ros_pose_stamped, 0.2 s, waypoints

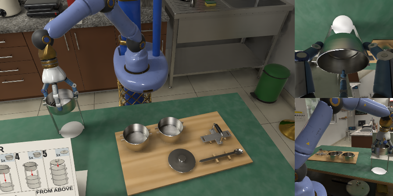R 481 -377 186, 34 5 -94, 39 90 19, 109, tips 0 -66 148, 53 30 147, -53 29 147. Base. Camera 1197 -156 800, -73 14 -67, 19 98 0
pose: {position: {x: 0.4805, y: -0.3766, z: 0.1859}, orientation: {x: 0.216, y: 0.961, z: 0.064, w: 0.160}}
gripper: {position: 0.1086}
thumb: {thumb_x: 0.0000, thumb_y: -0.0657, thumb_z: 0.1477}
index: {index_x: 0.0535, index_y: 0.0297, index_z: 0.1473}
middle: {middle_x: -0.0526, middle_y: 0.0290, middle_z: 0.1473}
base: {forward: 0.0000, left: 0.0000, turn_left: 0.000}

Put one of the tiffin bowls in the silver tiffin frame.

pose: {position: {x: 0.4803, y: -0.3753, z: 0.1547}, orientation: {x: 0.216, y: 0.961, z: 0.063, w: 0.160}}
gripper: {position: 0.0938}
thumb: {thumb_x: 0.0000, thumb_y: -0.0550, thumb_z: 0.1485}
index: {index_x: 0.0369, index_y: 0.0215, index_z: 0.1476}
middle: {middle_x: -0.0383, middle_y: 0.0214, middle_z: 0.1473}
base: {forward: 0.0001, left: 0.0000, turn_left: 0.000}
